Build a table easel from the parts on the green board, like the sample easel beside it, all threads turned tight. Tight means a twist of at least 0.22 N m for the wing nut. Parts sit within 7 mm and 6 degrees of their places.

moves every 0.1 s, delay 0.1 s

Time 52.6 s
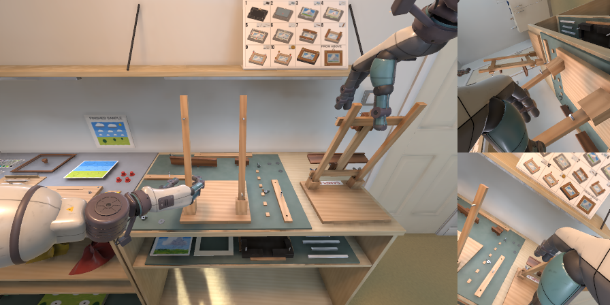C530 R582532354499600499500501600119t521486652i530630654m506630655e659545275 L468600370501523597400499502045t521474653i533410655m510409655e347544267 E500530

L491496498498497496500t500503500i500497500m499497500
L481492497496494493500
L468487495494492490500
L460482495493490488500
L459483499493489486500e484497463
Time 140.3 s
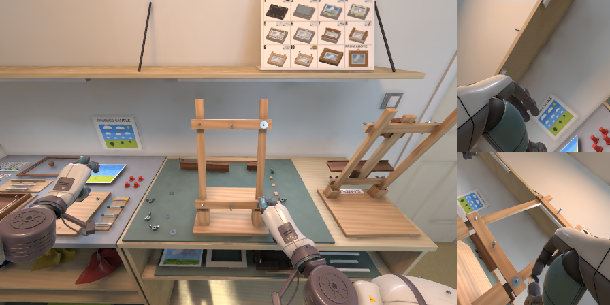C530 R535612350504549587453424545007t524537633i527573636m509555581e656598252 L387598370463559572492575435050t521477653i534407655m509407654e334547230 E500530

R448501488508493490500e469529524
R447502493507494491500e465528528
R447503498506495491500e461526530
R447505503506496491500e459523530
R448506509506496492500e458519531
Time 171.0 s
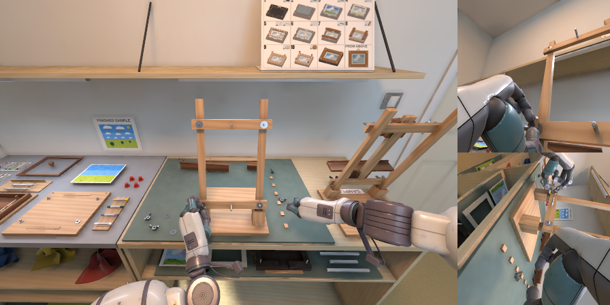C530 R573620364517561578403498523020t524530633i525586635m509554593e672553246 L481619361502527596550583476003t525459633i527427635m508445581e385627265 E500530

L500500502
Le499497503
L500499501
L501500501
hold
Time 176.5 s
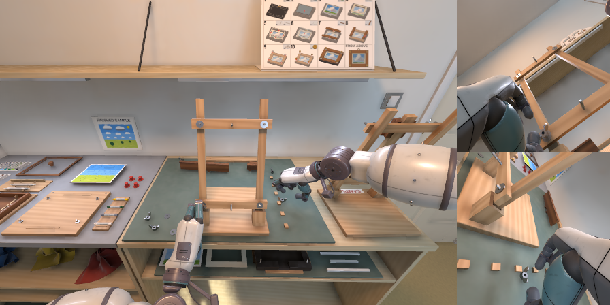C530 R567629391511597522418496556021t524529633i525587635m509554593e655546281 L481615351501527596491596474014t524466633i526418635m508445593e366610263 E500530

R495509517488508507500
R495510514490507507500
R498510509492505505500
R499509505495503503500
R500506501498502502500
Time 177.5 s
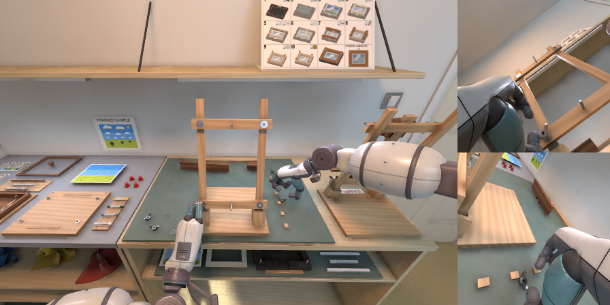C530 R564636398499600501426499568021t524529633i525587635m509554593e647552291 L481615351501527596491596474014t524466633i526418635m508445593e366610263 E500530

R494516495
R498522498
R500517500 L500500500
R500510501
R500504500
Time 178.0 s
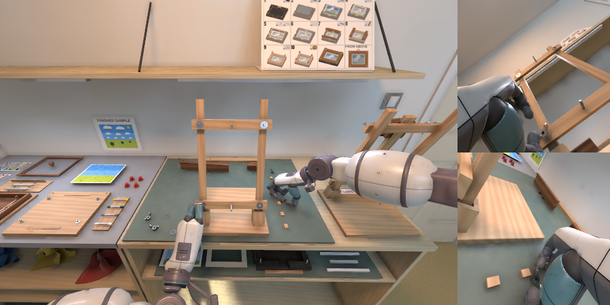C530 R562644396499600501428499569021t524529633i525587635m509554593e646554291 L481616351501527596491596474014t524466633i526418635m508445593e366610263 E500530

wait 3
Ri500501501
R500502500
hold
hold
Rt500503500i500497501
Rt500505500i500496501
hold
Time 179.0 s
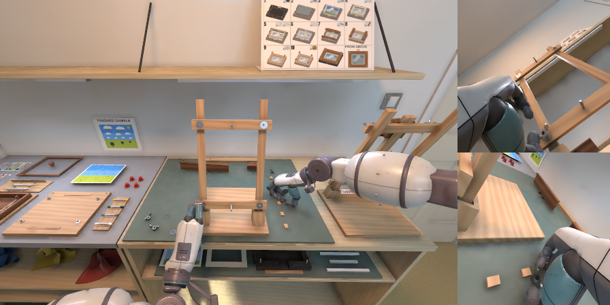C530 R562645396499600501428498569021t524529633i525586635m509554593e646555292 L481616351501527596491596474014t524466633i526418635m508445593e366610263 E500530

Ri501495500
Rt500502500i501495500
Ri501495500
Rt500502500i501495500
Rt499502500i500495500
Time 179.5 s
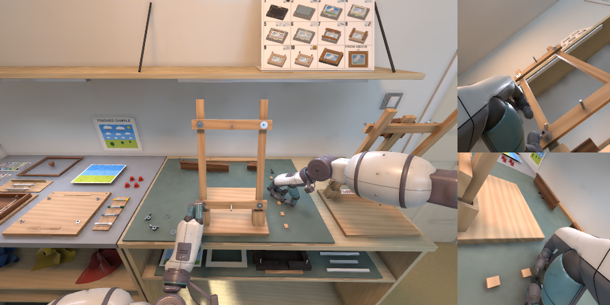C530 R562645396499600501428498569013t524535633i526581635m509554593e645555292 L481616351501527596491596474014t524466633i526418635m508445593e366610263 E500530

Rt500503500
Rt500503500i500496501
Rt500503500i500496501
Rt500503500i501496501
Rt500503500i501495500
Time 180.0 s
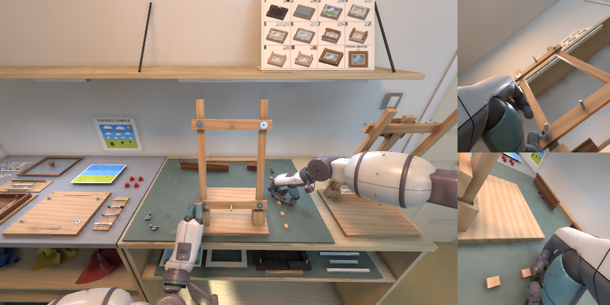C530 R562645396499600501428498569006t524539633i526576635m509554593e645555292 L481616351501527596491596474014t524466633i526418635m508445593e366610263 E500530

Rt500504500i501495500
Rt500500499i500499499
Rt500501499i500498499m500500498
Rt500502498m500499496
Ri500497499
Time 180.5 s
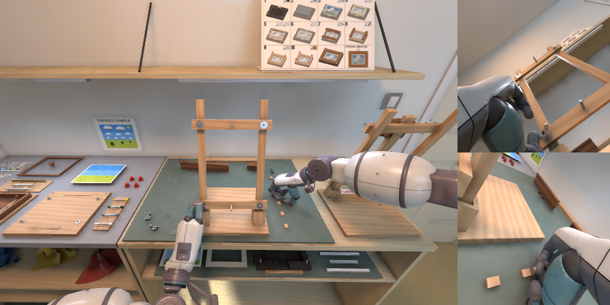C530 R562645396499600501428499569004t524540633i527574635m509554592e645555292 L481616351501527596491596474014t524466633i526418635m508445593e366610263 E500530

Rt501503499m500500496
Rm500500496
Rm500500496
Rm500500496
Ri500497499m500500496
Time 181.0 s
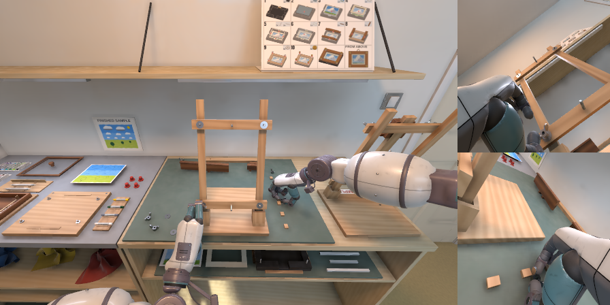C530 R562645396499600501428499569002t524541633i527573635m509554586e645555292 L481616351501527596491596474014t524466633i526418635m508445593e366610263 E500530

R501500500
R501497500m500501498
R501491500
R500484500t500501500i500498500e502489499
R500477497503498500500m500500502
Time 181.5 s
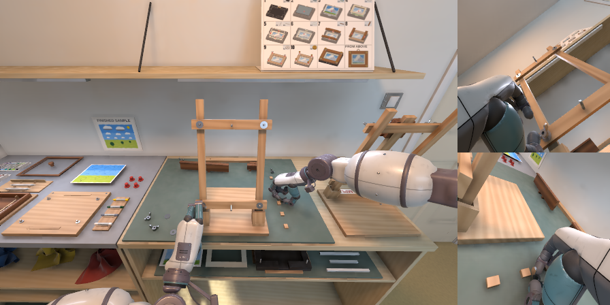C530 R562642396499600501428499569003t524541633i527573635m509555581e646553291 L481616351501527596491596474014t524466633i526418635m508445593e366610263 E500530

R501471491507495501500
R502469482511492501500m500500503
R504468476514490501500
R503469472516490501500
R501473471516490501500e525495463
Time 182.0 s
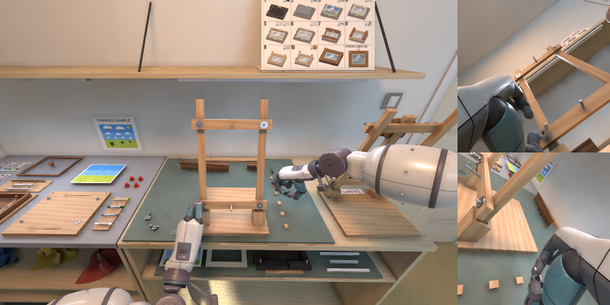C530 R563628390498599516421488560003t524540633i527573635m509555584e654549281 L481616351501527596491596474014t524466633i526418635m508445593e366610263 E500530

R498476471516490500500e521495466
R495480472516490499500t500503499i500497499e517497470
R493484473516490498500m500500499
R491487473516491498500t500504499m500500498
R488489474516492497500i501496499
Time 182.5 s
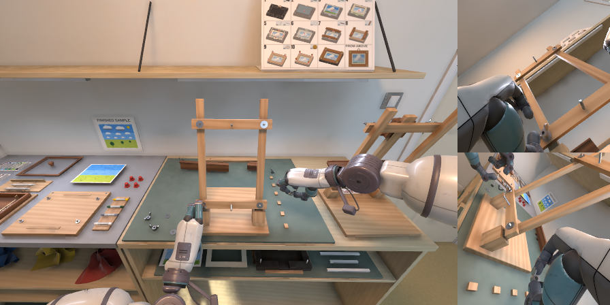C530 R562615376494589545412475539003t524540633i527573635m509555584e665547263 L481616350501527596491596474014t524466633i526418635m508445593e366610263 E500530

R486491474516493496500t501503499i501497499
R484492475517493496500
R484494476517493495500i500498499m500500501
R482496477517494494500m500500502
R480497479517495493500
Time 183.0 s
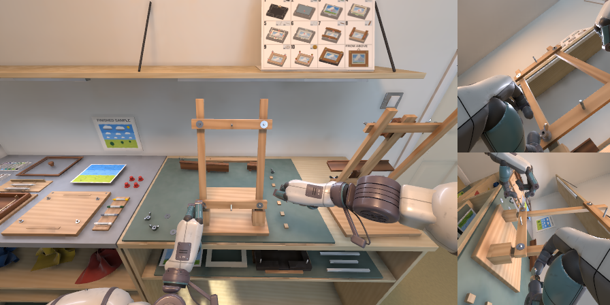C530 R555609363493572569405473519003t524541633i527572636m509555583e670553252 L481615350501527596491596474014t524466633i526418635m508445593e366610263 E500530

R478500482517496492500
R477503484517496492500
R474507488517497491500
R472511492517498491500
R472514498516498491500
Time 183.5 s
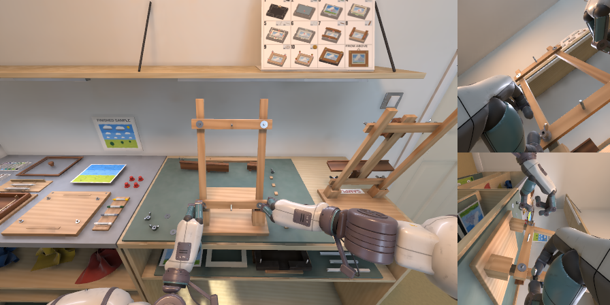C530 R543610355497549587401485505003t524541633i527573636m509555585e668566252 L481615350501527596491596474014t524466633i526418635m508445593e366610263 E500530

R475516504514499491500
R482514509512499492500
R489510510509500494500
R495505508505500496500
R499502504
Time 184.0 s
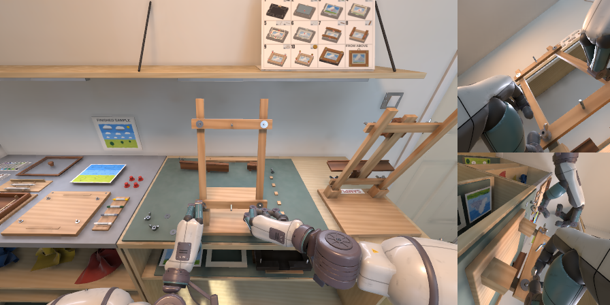C530 R532616357501528596400499501003t524541633i527573636m509555585e661581260 L481615350501527596491596474014t524466633i526418635m508445593e366610263 E500530

hold
hold
hold
R500502507
R501504513
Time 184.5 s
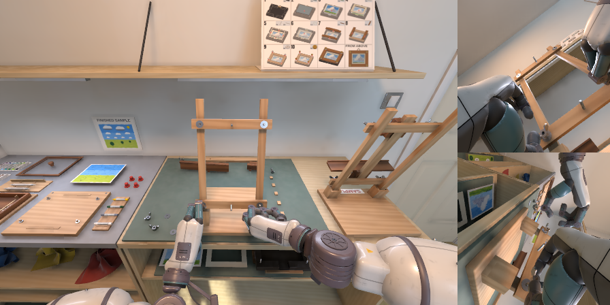C530 R531617358501526597400501501003t524541633i527573636m509555585e660581261 L481615350501527596491596474014t524466633i526418635m508445593e366610263 E500530

R501503511
hold
hold
hold
R500500500
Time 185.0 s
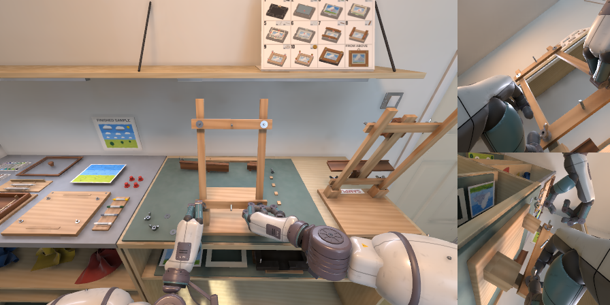C530 R532617362501526597400501501003t524541633i527573636m509555585e659582262 L481615350501527596491596474014t524466633i526418635m508445593e366610263 E500530

hold
R499500500501500500500
R499500500
R499500501
R499500502
R500500501
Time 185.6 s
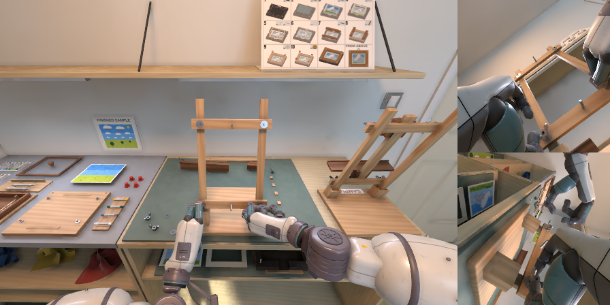C530 R531617362501525597400501501003t524541633i527573636m509555585e659583262 L481615350501527596491596474014t524466633i526418635m508445593e366610263 E500530

R501500501e501495501
R502501500
R501501500
R500503500
R499501501
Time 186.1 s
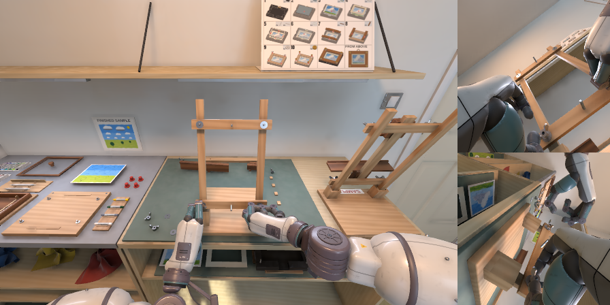C530 R532618363501525597400501501003t524541633i527573636m509555585e659582263 L481616351501527596491596474014t524466633i526418635m508445593e366610263 E500530

R499500501
R499499501
hold
R500499500
hold
R500500501
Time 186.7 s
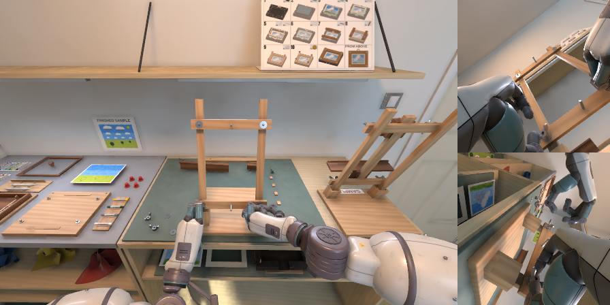C530 R532618363501525597400501501003t525541633i527573636m509555585e659582263 L481616351501527596491596474014t524466633i526418635m508445593e366610263 E500530

hold
R500500501
hold
R500500502
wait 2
Rt500503499i501497498
Rm500500499
R500500501500501502500i501496498m500500498
R500500501500503512500e498513493
R501500501500506524500m500500498e498522487
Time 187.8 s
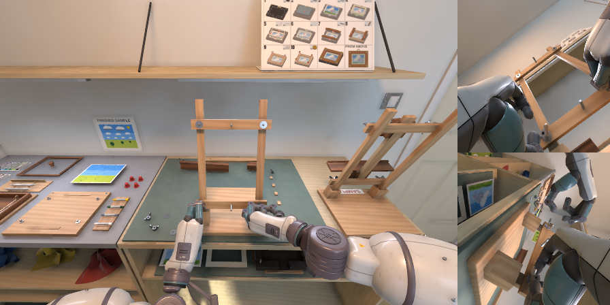C530 R532618363502525597400497502003t525541633i527572635m509555583e659583263 L481616351501527596491596474014t524466633i526418635m508445593e366610263 E500530

R501500501501507530500t500504499i500497499m500500498e496529483
R500500501502508530500
R500500500502507529500
R500501500501506524500e489535483
R500501500
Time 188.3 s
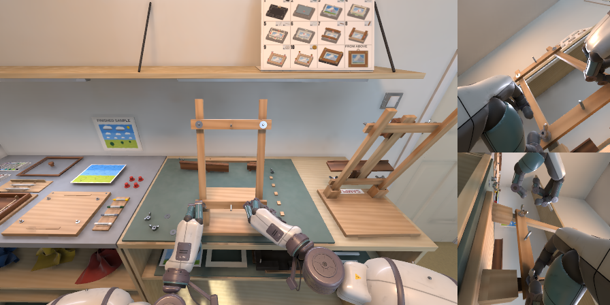C530 R532619363501526597415449514002t523541633i527572635m509555581e656599254 L481616351501527596491596474014t524466633i526418635m508445593e366610263 E500530

R499501500501501503500
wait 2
Rt501502499i500498499
R500500500t500501500i500499500
Rt500499500i500501500
hold
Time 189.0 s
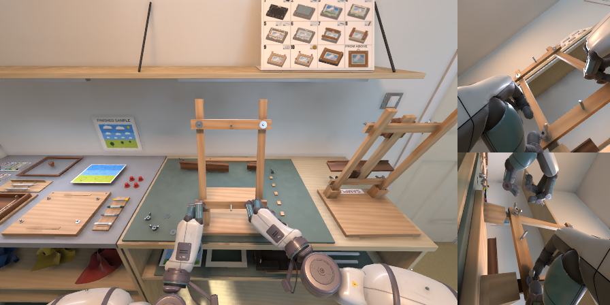C530 R532619363501526597419444516004t522540633i527572635m509555581e654603252 L481616351501527596491596474014t524466633i526418635m508445593e366610263 E500530

Rt501499500i500502500
Rt501499500
Rt500495500i499505500
Rt501491502i499509500m500499505
Rt501493500m500500507
Rt501498500m500500508
Rt501502499m500500507
hold
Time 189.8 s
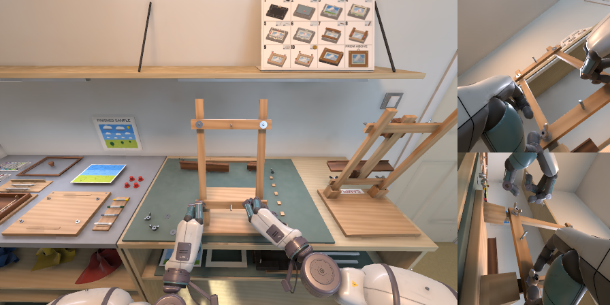C530 R532619363501526597419444516016t524532634i526582635m509554588e654603252 L481616351501527596491596474014t524466633i526418635m508445593e366610263 E500530

hold
Rm500500501
R500498495
R500496484
R500494475
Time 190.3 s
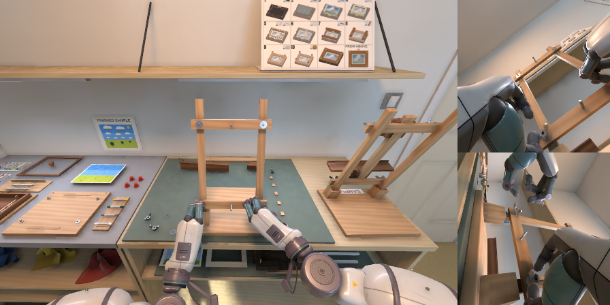C530 R532618363501526597419444516014t524534633i526583635m509554592e654603252 L481616350501527596491596474014t524466633i526418635m508445593e366610263 E500530

R499492471
R500493477
R500497489
R500500498
Re499499502
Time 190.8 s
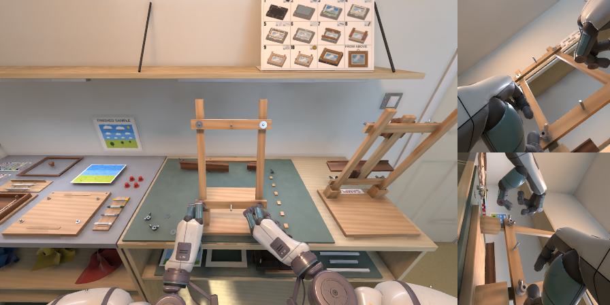C530 R532616352501526597419444516014t524534633i526583635m509554592e658601247 L481616351501526596491596474014t524466633i526418635m508445593e366610263 E500530

hold
R500499500
R502498499499500502500
R505495497497498506500
R511492497495496510500
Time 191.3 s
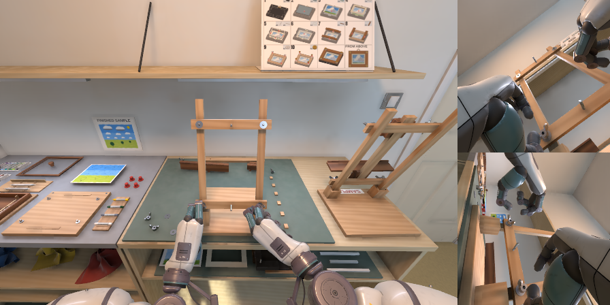C530 R532615351501526597419443516014t524534633i526583635m509554592e658600247 L481616351501527596491596474014t524466633i526418635m508445593e366610263 E500530

R519488501492495513500
R525486508490496514500
R528485514489496515500e516472488
R528486520488497515500e513474492
R528487524488498514500e510478495
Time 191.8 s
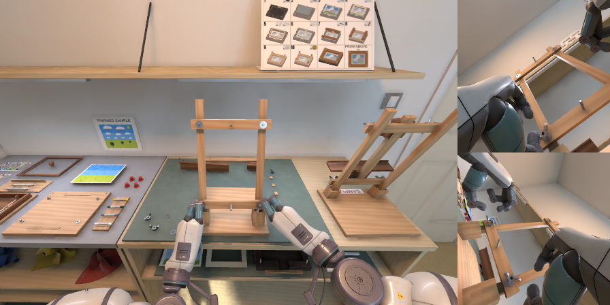C530 R542610353486539591433429520014t524534633i526583635m509554592e665589240 L481616351501527596491596474014t524466633i526418635m508445593e366610263 E500530

R527490528487500514500e506484499
R525492531486501513500
R523493534486502512500
R522495537486504511500
R520497538485505511500
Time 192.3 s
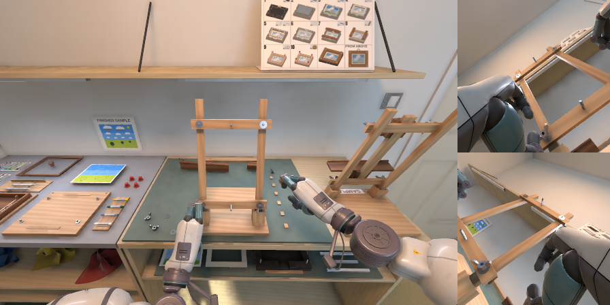C530 R557604370473557578454421541014t524534633i526583635m509554592e668580242 L481616351501527596491596474014t524466633i526418635m508445593e366610263 E500530

R518498539485507510500e497484524
R517500539485508508500
R516500540485509507500
R514502539485510507500
R513502539485511506500
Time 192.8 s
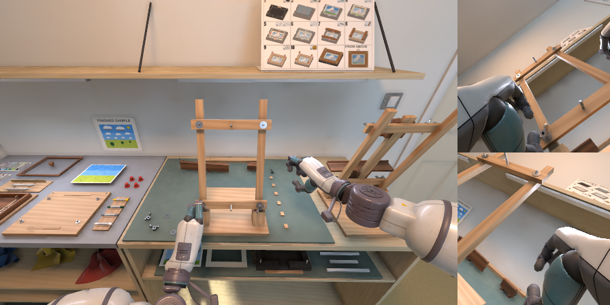C530 R565604389471570565473428564014t524534633i526583635m509554592e666574253 L481616351501527596491596474014t524466633i526418635m508445593e366610263 E500530

R512502538485512505500e489483533
R510502537486513504500e487484534
R509503536487514503500
R507504535487514503500
R506504534487514503500
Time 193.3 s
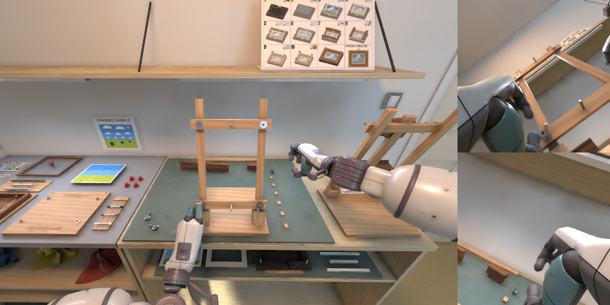C530 R571605408475582551497446584014t524534633i526583635m509554592e660566270 L481616350501527596491596474014t524466633i526418635m508445593e366610263 E500530

R505504532488515502500e478496533
R503505530488516501500e475494535
R501505528489516501500
R500505527489516500500
R499506525490517500500
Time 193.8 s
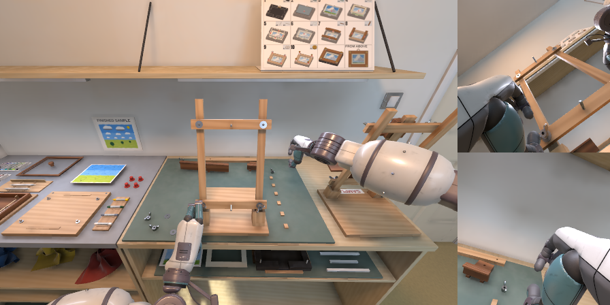C530 R574608425482591537523467592014t524534633i526583635m509554592e648564287 L481616351501527596491596474014t524466633i526418635m508445593e366610263 E500530

R496505523490517500500
R494507521490517499500
R493507519491517499500e463496532
R491509516491517499500e461496531
R491512514491518498500e459498529
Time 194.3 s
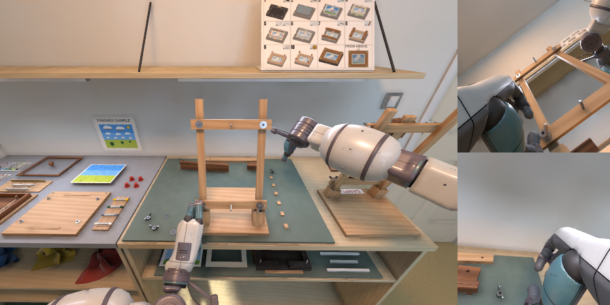C530 R572611436489597523550486585014t524534633i526583635m509554592e630563304 L481616350501527596491596474014t524466633i526418635m508445593e366610263 E500530

R489514513491518498500
R489519511492518498500
R489524509492517498500
R490530507492517498500
R492536505493516498500
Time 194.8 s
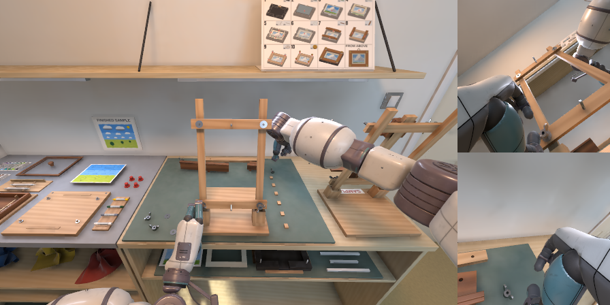C530 R567620441495599508575498567014t524534633i526583635m509554592e608564318 L481615350501527596491596474014t524466633i526418635m508445593e366610263 E500530

R494536503495513498500e460511512
R497530501497508498500e473508507
R499518500498505498500
R501510499499502499500
R500502500
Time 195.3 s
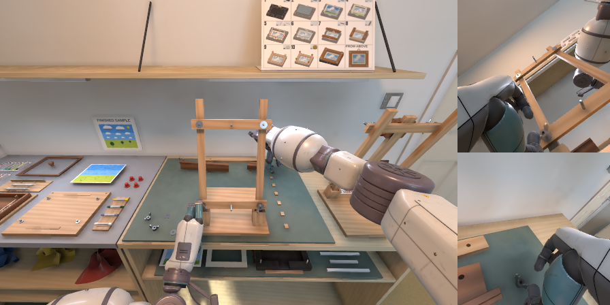C530 R564636442497600500586502550014t524534633i526583635m509554592e590569323 L481616351501527596491596474014t524466633i526418635m508445593e366610263 E500530

hold
hold
hold
R496504505
R493509509
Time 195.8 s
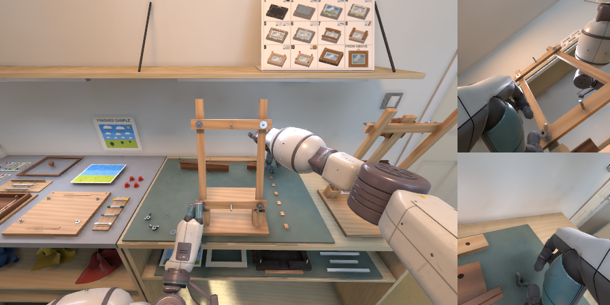C530 R564637443498600500587502550014t524534633i526583635m509554592e589569323 L481616351501527596491596474014t524466633i526418635m508445593e366610263 E500530

R493517507
R497522503
R500519501
R500510500
hold
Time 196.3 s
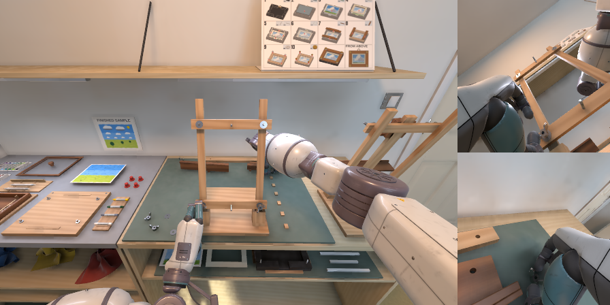C530 R562645445498600499587502550014t524534633i526583635m509554592e582573324 L481616350501527596491596474014t524466633i526418635m508445593e366610263 E500530

R500501500
hold
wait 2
R501501500
hold
hold
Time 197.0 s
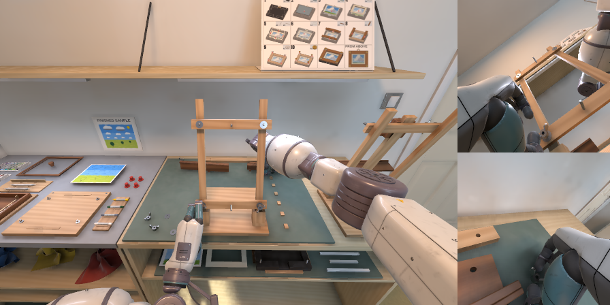C530 R562646445498600500587502550014t524534633i526582635m509554592e582573324 L481616351501527596491596474014t524466633i526418635m508445593e366610263 E500530

hold
Rt500503500i500497501
Rt500505500i500496501
Ri500495500
Ri501495500
Ri501495500
Rt500501500i501495500
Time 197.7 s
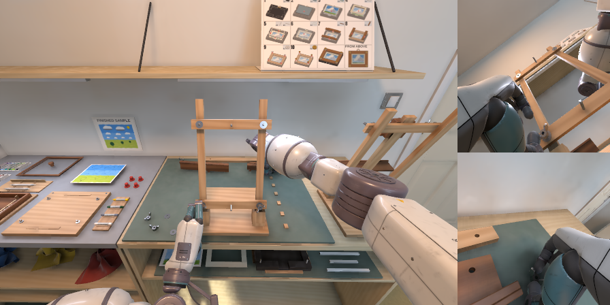C530 R562646445498600500587502550007t525539633i527577635m509554592e582573324 L481616351501527596491596474014t524466633i526418635m508445593e366610263 E500530

Rt499502500i500495500
Rt499503500i500495500
Rt500504500i500498500
Rt500501499i500499499
Rt501502498i501498498m500500497
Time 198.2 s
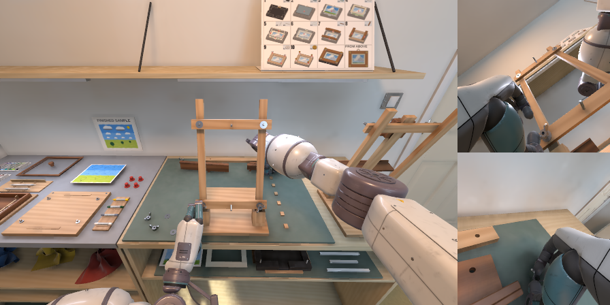C530 R562646445498600500587502550002t524541634i527572636m509554592e582573324 L481616351501527596491596474014t524466633i526418635m508445593e366610263 E500530

Rm500499496
Rt501504499i501496499
R500500500m500500496
Rt500503499m500500496
Rm500500496
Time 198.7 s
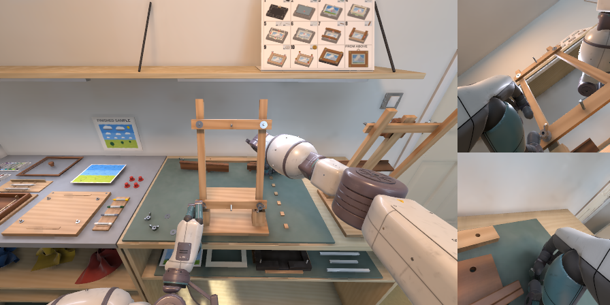C530 R562646445498600500587502550002t524541633i527572635m509554587e582573324 L481616351501527596491596474014t524466633i526418635m508445593e366610263 E500530

Rm500500496
R500499500
R500496500
R500490500m500501498
R500484500
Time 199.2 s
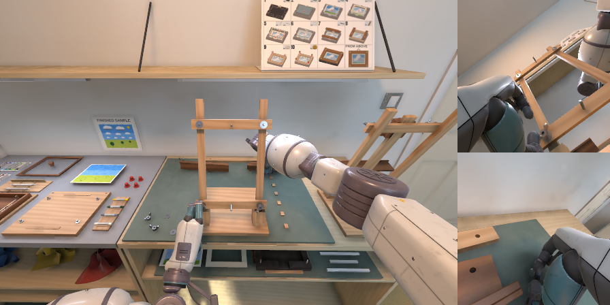C530 R562645445498600500587502550002t524541633i527572635m509554583e582573324 L481616351501527596491596474014t524466633i526418635m508445593e366610263 E500530

R501478500502498500500
R504473500505493500500e531488495
R510470500508489500500
R514469499511487500500
R515471495512486499500
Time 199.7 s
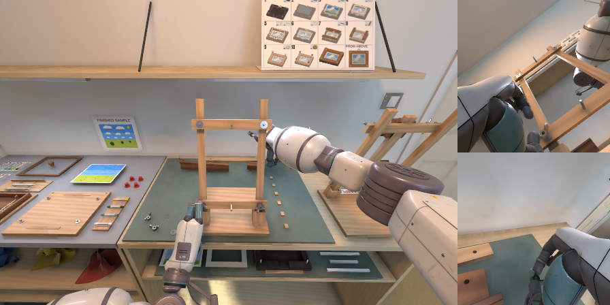C530 R565631446498600509580496559002t524541633i527572635m509555581e594568322 L481616351501527596491596474014t524466633i526418635m508445593e366610263 E500530

R515471492512485498500
R514471488512485498500e552491475
R514470483512485497500
R513469478512485496500
R512469474512486496500
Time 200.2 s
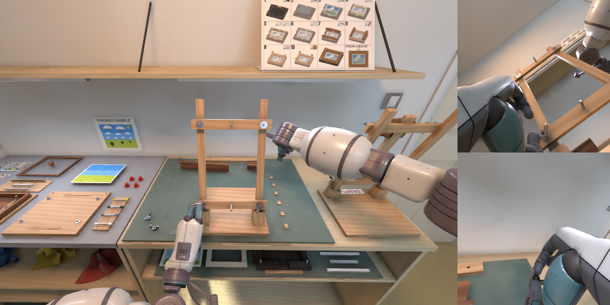C530 R573615441499595531561476575002t524541633i527572635m509555581e621564310 L481616351501527596491596474014t524466633i526418635m508445593e366610263 E500530

R510468471512486496500e545491466
R509467469512486495500e542489465
R507467468512486494500e539491463
R506466466512487493500e535492463
R505468465512488492500e533492463
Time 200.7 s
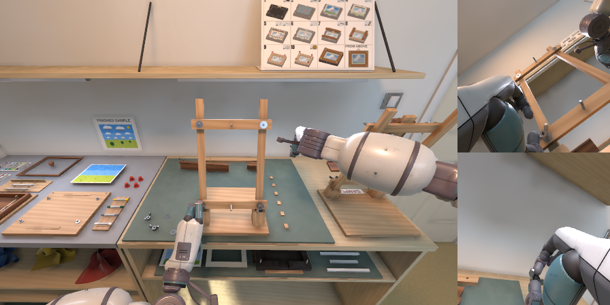C530 R577597426499586551538453580002t524541633i527572635m509555581e644560292 L481616351501527596491596474014t524466633i526418635m508445593e366610263 E500530

R503467464512488492500e530492463
R501467464512488491500e527492464
R498466463513488491500e524492464
R495469462512489490500
R492467463512490490500
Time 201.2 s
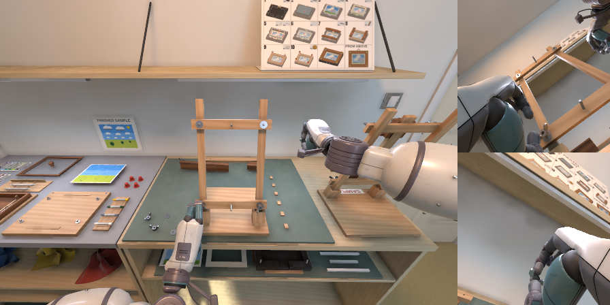C530 R578578407500572570511431571002t524541633i527572635m509555581e660556273 L481616351501527596491596474014t524466633i526418635m508445593e366610263 E500530

R486469463512490489500
R481470463512490489500
R475472464512491488500e508494485
R469473466512492488500e503495494
R463476469512493488500e500498502
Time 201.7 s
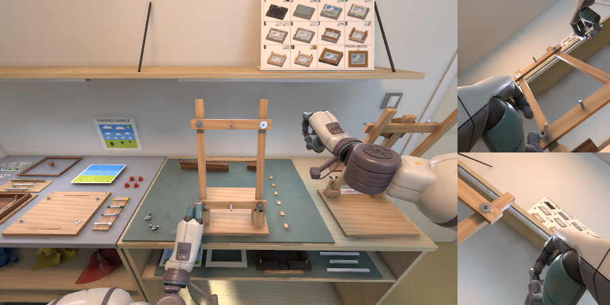C530 R568561388500555584484417554002t524541633i527572635m509555581e667553260 L481616351501527596491596474014t524466633i526418635m508445593e366610263 E500530

R458479472511494489500e496499511
R454483475510495489500e490501521
R452485479510495489500e486503527
R452489485510495489500e481503532
R455493493510496490500e481504533
